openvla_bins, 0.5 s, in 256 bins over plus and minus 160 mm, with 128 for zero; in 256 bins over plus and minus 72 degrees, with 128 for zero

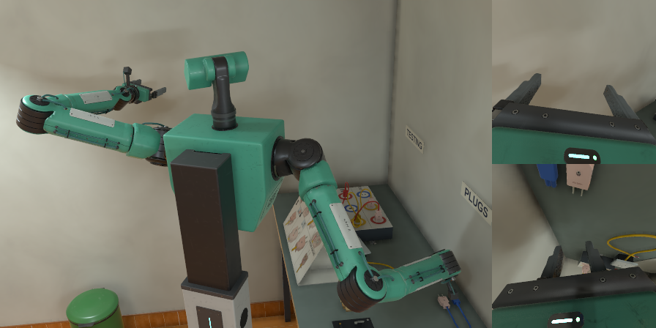R 636 360 1679, 18 28 94, -88 48 2, 40. L -384 -314 1997, 41 -35 84, 90 32 -31, 110. Base. Camera 1165, -7 -90 -42

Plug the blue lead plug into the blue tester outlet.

141 170 87 143 123 167 92 128 128 127 128 128 128 255 128 128 128
